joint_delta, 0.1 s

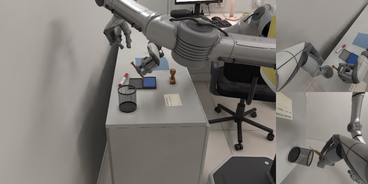R joints 33 47 -24 120 86 -50 -85, 641 -103 153, 73 45 -51, -47 88 10, 0, tips 18 41 122, 19 63 123, 7 48 70, -11 45 62. L joints 94 30 -62 56 -87 79 -152, 694 -65 292, -34 -13 -93, -88 41 26, 7, tips 16 -34 134, 17 -67 135, 7 -47 80, -11 -44 71. Torso joints 579. Camera 577 900 645, 6 -86 -51, -100 -6 -2

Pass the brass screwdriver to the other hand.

R502482513487529519409500t500504499i500496499m500500500r500500500 L486500497517493485508503t499502500i500497501m500500500r500500500
